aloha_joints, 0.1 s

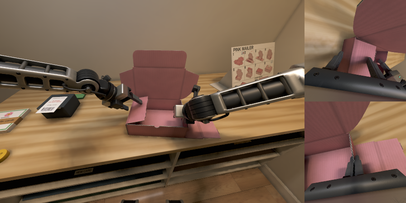R joints 108 37 -125 126 -134 67 106, 458 -143 41, 62 -3 -79, -4 -100 0, 2. L joints 116 44 -128 114 -89 28 71, 475 91 84, 36 -51 -78, -5 -85 53, 72. Torso joints 319. Base. Head 0 40. Camera 123 0 401, 77 0 -64, 0 -100 0
[2.029, 0.774, -2.228, 1.991, -1.549, 0.489, 1.246, 0.65, 1.888, 0.653, -2.181, 2.203, -2.336, 1.174, 1.844, 0.02, 0.319, 0.000, 0.000, 0.000, 0.001, 0.701]

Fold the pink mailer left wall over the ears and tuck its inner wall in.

[2.018, 0.709, -2.201, 2.009, -1.740, 0.576, 1.444, 0.61, 1.865, 0.648, -2.194, 2.197, -2.360, 1.159, 1.851, 0.00, 0.318, 0.000, 0.000, 0.000, 0.000, 0.701]
